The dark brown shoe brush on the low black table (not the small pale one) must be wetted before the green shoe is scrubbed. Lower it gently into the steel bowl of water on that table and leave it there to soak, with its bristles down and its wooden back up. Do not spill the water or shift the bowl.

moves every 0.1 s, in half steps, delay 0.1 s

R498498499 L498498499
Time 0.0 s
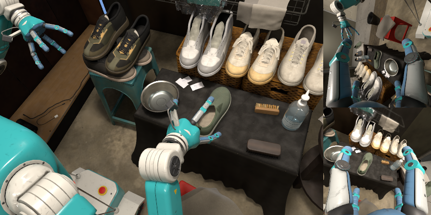C556 R506652339540549577575532442126t500427623i572500623m500572623r428500623e480671241 L395638404565557449425537446126t500573623i573500623m500427623r427500623e313661419

R500504500e499514506 L500504500e493502505
R500518500e498534512 L500520500e483508511
R501536498e500510479 L500536500e480520516
R502546497e504446431 L500546500e481532517
R502550497500502500500e504390415 L499550497e485538515
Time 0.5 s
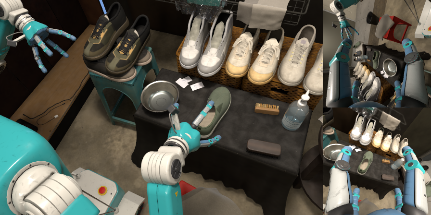C556 R506659339540550577575532441126t500427623i572500623m500572623r428500623e479674240 L396644405565557449425537446126t500573623i573500623m500427623r427500623e310663421

R500546496e500370434 L498546499e487538511
R499538497e496370461 L498536499e491534511
R499528497e493380484 L499526497e494526515
R497514498e489406499 L499512497e498516515
Re492448502 L498500499e500504509
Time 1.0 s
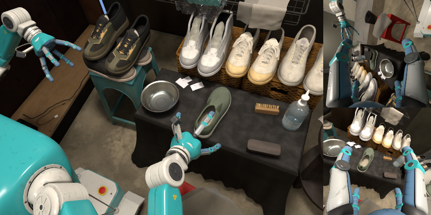C556 R506670339540550577574532441126t500427623i572500623m500572623r428500623e479642226 L396655404565557449425537446126t500573623i573500623m500427623r427500623e307673425

R499496497 L499494497
hold
hold
R503500499t500501500i499500500m500499500r501500500
R516508504498500499500t500509500i491500500m500491500r509500500e511512509
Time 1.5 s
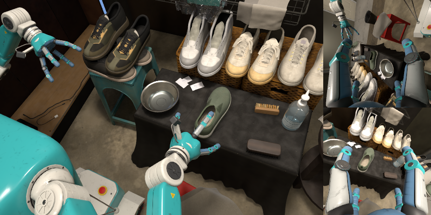C556 R506670339540549577574532441126t500427623i572500623m500572623r428500623e478635226 L396655404565557449425537446126t500573623i573500623m500427623r427500623e307673426

R533518511492504498500t500512500i488500500m500488500r512500500e527518522
R555538521477514496500t500511500i489500500m500489500r511500500e552514554
R569556529463522493500t500503501i497500501m500497501r503500501e571508585
R576572536454526493500t500509502i484500502m500484502r516500502e577492612
R576576533452528492500t500499499i498500499m500498499r502500499e569464627 L498496499
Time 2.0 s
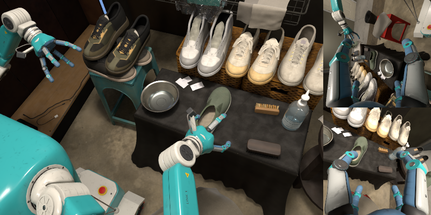C556 R519680345550562560567516428108t500439624i561500624m500561624r439500624e488638237 L396655404565557449425537445126t500573623i573500623m500427623r427500623e307673426

R553552520467520493500t500499498e541460596
R527522506484510496500t500498499i502500499m500502499r499500499e516472550
R512514500492506498500t500512501i484500500m500484500r516500500e508486527
R509514505494504499500t500502500i502500500m500502500r498500500e509500525
R510512506494504499500e509504521
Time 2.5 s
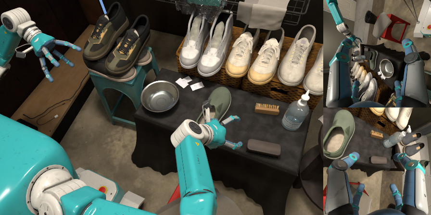C556 R530692349560571538557495418090t500446624i549500624m500549624r451500624e499631259 L395655404565557449425537445126t500573623i573500623m500427623r427500623e306673426

R511510501494504499500i510500499r490500499e508504518
R511512501492504498500e510512519
R511512504492504498500e512520520
R514510503494504499500
R511512504494504499500
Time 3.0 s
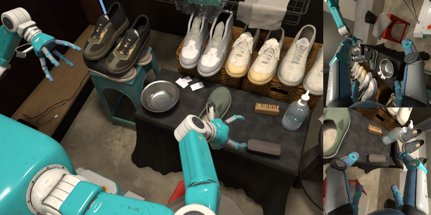C556 R534695350563572530553489416102t500442623i558500623m500558624r442500623e501634264 L395655404565557449425537445126t500573623i573500623m500427623r427500623e307673426

R509514505492504498500
R510512508492504498500
R512514507492504498500
R532538513481512496500e510598544
R552562522467520493500e506634579
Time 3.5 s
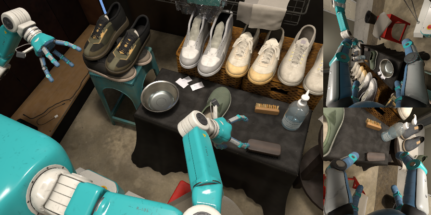C556 R538700351565573520549481415102t500442623i558500623m500558624r442500623e504647267 L395655404565557449425537446126t500573623i573500623m500427623r427500623e306673426

R558578528461522492500e498618606
R560576529457524490500e489584618
R553566525465520492500e486556607
R540544518481510494500
R527524506
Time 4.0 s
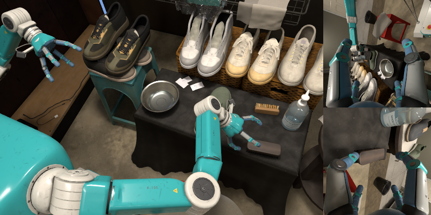C556 R553720358569570482530450419102t500442623i558500623m500558624r442500623e503674294 L396655404565557449425537445126t500573623i573500623m500427623r427500623e307673426

R512508500
R503500499
hold
hold
hold
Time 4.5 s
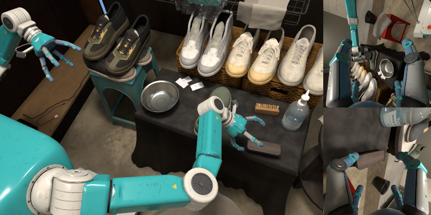C556 R556722358570569481529449419102t500442623i558500623m500558624r442500623e502676298 L395655404565557449425537446126t500573623i573500623m500427623r427500623e307673426

hold
R499496497
hold
R499496497500502500500
hold
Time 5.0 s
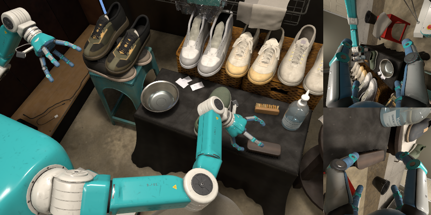C556 R556722358570569481529449419102t500442623i558500623m500558624r442500623e502676298 L395655404565557449425537445126t500573623i573500623m500427623r427500623e307673426

R500496500
hold
R513504498
R526514494
R542524491500502500500
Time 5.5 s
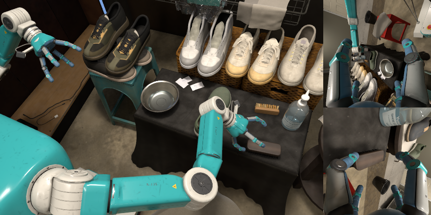C556 R558723358569569481528449419102t500442623i558500623m500558624r442500623e502676298 L395655404565557449425537446126t500573623i573500623m500427623r427500623e307673426

R551530490500504500500
R551534490
R545534489
R534530489
R523522492
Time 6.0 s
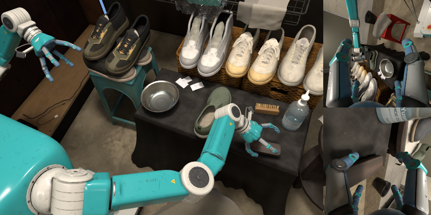C556 R571733355569570479527449418102t500442623i558500623m500558624r442500623e500679304 L395655404565557449425537445126t500573623i573500623m500427623r427500623e307673426

R511510497
hold
hold
R499498497501500498500t500506500i497500500m500498500r503500500
R499500497t500515500i489500500m500489500r511500500
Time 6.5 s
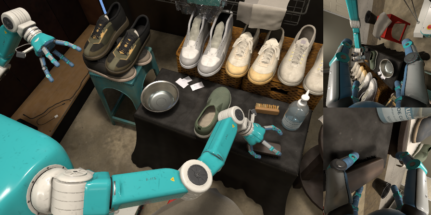C556 R573736355569569479527449418102t500442623i558500623m500558624r442500623e499680306 L395655404565557449425537446126t500573623i573500623m500427623r427500623e307673426

R499500497501502498500t500513500i488500500r512500500
Ri488500500m500489500r512500500
R498496499500500500500t500502500i488500500m500489500r512500500
Rt500501500i488500500m500488500r512500500
Rt500503500i488500500m500488500r504500500
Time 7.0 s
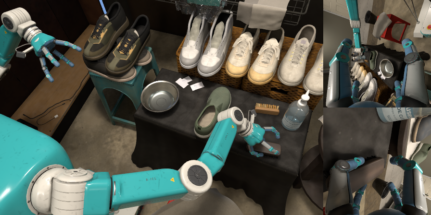C556 R573736354569569479526449418074t500456623i542500623m500544624r457500623e499681305 L395655404565557449425537445126t500573623i573500623m500427623r427500623e307673426

Rt500493500i488500500m500488500r497500500
Ri488500500m500487500
Ri487500500m500487500
R500496500t500506499i494500498m500493498r507500499
Rt500519498i483500492m500483492r524500495
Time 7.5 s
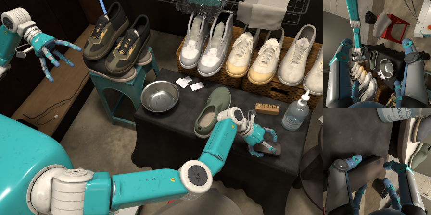C556 R573736354569569479526449418063t500449623i525500624m500526624r456500623e499681305 L395655404565557449425537446126t500573623i573500623m500427623r427500623e307673426

Rt500507500i496500500m500495500r507500500
Rt500504499i496500499m500496499r506500499
Rt500515498i488500495m500488495r519500495
Rt500526493i475500483m500474483r534500486
Rt500529492i475500482m500474482r536500484
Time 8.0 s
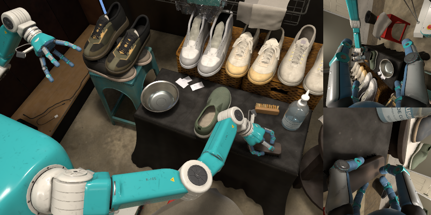C556 R573736355569569479526449418043t500456623i512500618m500512618r463500623e499681305 L395655404565557449425537446126t500573623i573500623m500427623r427500623e307673426

Rt500531491i482500489m500482488r537500484
R499492497t500530491i485500491m500484490r536500484
R498478499
R498462499i484500489
R494440503e514470487
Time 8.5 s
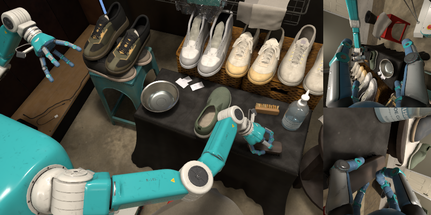C556 R573733355569569479526449418036t500456623i505500616m500505616r465500622e500680305 L396655404565557449425537446126t500573623i573500623m500427623r427500623e307673426

R485420510
R470412520500494500500
R453418531499488502500m500484488r535499485
R439430539500482504500r535499485
R428446547500474504500r535499485
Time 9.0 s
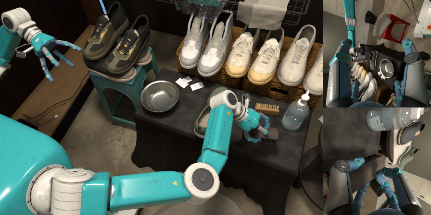C556 R564713360570569484532449420036t500456623i505500616m500505616r465500622e503672300 L396655404565557449425537446126t500573623i573500623m500427623r427500623e306673426

R422462553497468505500r535498484e505486498
R422470555497466505500r535498484e503488504
R420478554499466506500r535498485e501496507
R417486555499466506500r535498485e498502512
R416492556499466506500r535498485
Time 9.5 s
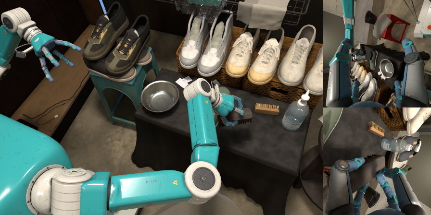C556 R543704375569572504557450435036t500456623i505500616m500505616r465500622e504668300 L395655404565557449425537446126t500573623i573500623m500427623r427500623e307673426

R416490556500464504500r535498485
R417494555499464506500r535498485
R416498556499466506500r535498485
R413498557499466506500r535497485e490508534
R415500554500464504500r535497485e490506534
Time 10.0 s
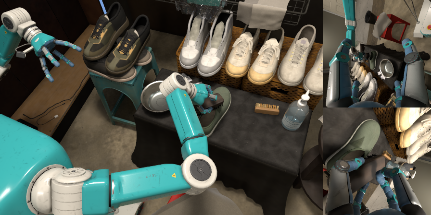C556 R520704392560576525577452458036t500456623i505500616m500505616r465500622e502672307 L395655404565557449425537445126t500573623i573500623m500427623r427500623e307673426

R416502556500464504500r535497485e487510536
R414506555499464506500r535497485e483514539
R415508554499466506500r535497485e480514539
R416510552499468506500r535497485e478514543
R417512555500472504500r535497485e474516547
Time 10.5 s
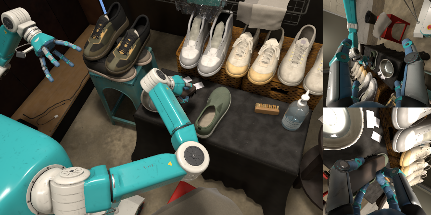C556 R496706408545579542589456487036t500456623i505500616m500505616r465500622e498674317 L395655404565557449425537446126t500573623i573500623m500427623r427500623e307673426

R417516555501478503500r535496485e467518550
R421518548499484502500r535496485e465518551
R431520542499492502500r535496485e464518549
R449520529r535496485e469516535
R467512518r535496485
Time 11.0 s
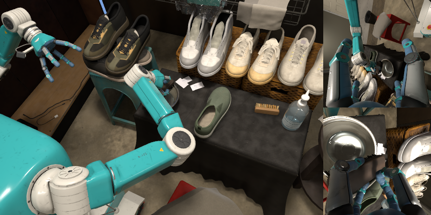C556 R475712422536580547591458502036t500456623i505500616m500505616r465500622e489679331 L396655404565557449425537445126t500573623i573500623m500427623r427500623e307673426

R484504507r535496485
R495500502500498500500r535496485
Rr535496485
Rr535495485
R501500498r535495485
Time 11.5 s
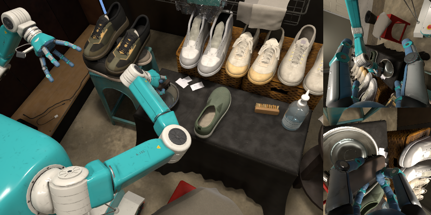C556 R472714423536580548591458502036t500456623i505500616m500505616r465500622e486681334 L395655404565557449425537446126t500573623i573500623m500427623r427500623e307673426

R497516498502500501500r535495485
R494534499503502504500r535495485
R494548499504502505500r535495485
R497552498r535495485
R497546498501500503500r535495485
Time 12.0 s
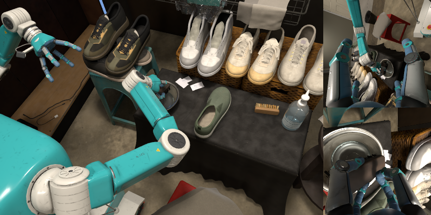C556 R471723423535580549592460501036t500456623i505500616m500505616r465500622e485685333 L395655404565557449425537445126t500573623i573500623m500427623r427500623e307673426

R497532498r535495485
R499522497r535495485e497506496
R498516499t500523494i488500491m500488491r527496490e498502499
R500512500t500508499i496500497m500495497r510498498
R499510497t500499500i501500500m500501500r499500500
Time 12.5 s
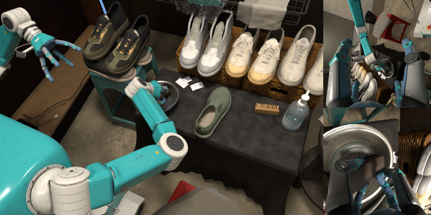C556 R471731424534580549592461501036t500456623i505500616m500505616r464500623e483688331 L395655404565557449425537446126t500573623i573500623m500427623r427500623e307673426

R499506497t500498500i502500500m500502500r498500500
Rt500497500i502500500m500503500r497500500
Rt500497500i503500500m500503500r497500500
Rt500489500i524500505m500523504r488500500
Rt500484500i539500507m500538506r481500500
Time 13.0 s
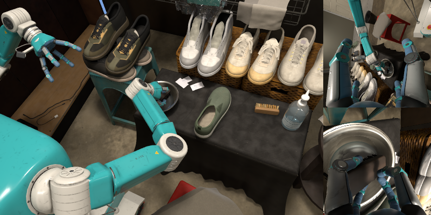C556 R471733424534580549592461501046t500451623i510500617m500510617r460500623e483689331 L395655404565557449425537445126t500573623i573500623m500427623r427500623e307673426

Rt500489500i536500505m500536505r487500500
Rt500498500i525500502m500525502r496500500
R498492499t500505500
R498480499t500507500i506500500m500506500
R499466497t500507500
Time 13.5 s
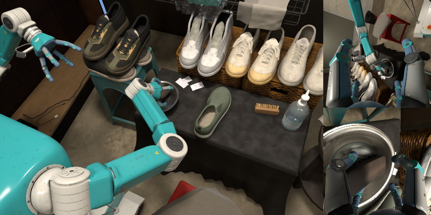C556 R471732423534580549592461501094t500442623i549500623m500549623r448500623e483689331 L395655404565557449425537446126t500573623i573500623m500427623r427500623e307673426

R497446494t500506500i502500500
R490432485
R480428470e518476496
R472432459e519478495
R469442453e516486493
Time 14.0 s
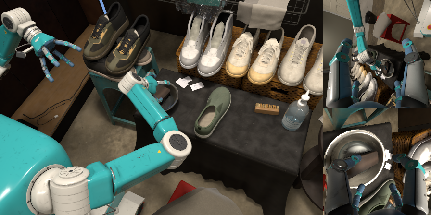C556 R467716419534580549592461501089t500448623i551500623m500551623r448500623e486684331 L395655404565557449425537446126t500573623i573500623m500427623r427500623e307673426

R468454455e508492493
R475468463
R484482475
R492492489
hold
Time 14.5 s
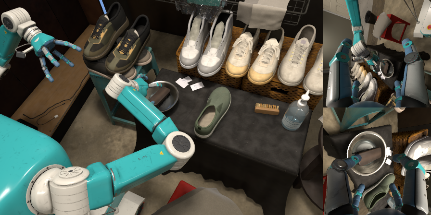C556 R461708409534580549592461501089t500448623i551500623m500551623r448500623e489682329 L395655404565557449425537446126t500573623i573500623m500427623r427500623e306673426

R498496499
hold
hold
hold
hold
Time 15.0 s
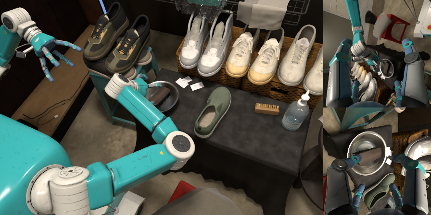C556 R461708409534580549592461501089t500448623i551500623m500551623r448500623e489682329 L395655404565557449425537445126t500573623i573500623m500427623r427500623e306673426

hold
hold
hold
hold
hold
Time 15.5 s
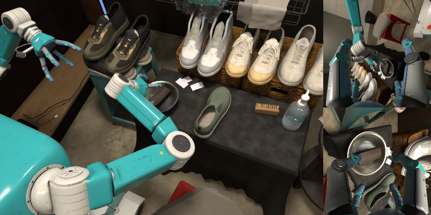C556 R461708409534580549592461501089t500448623i551500623m500551623r448500623e489682329 L395655404565557449425537446126t500573623i573500623m500427623r427500623e306673426

done
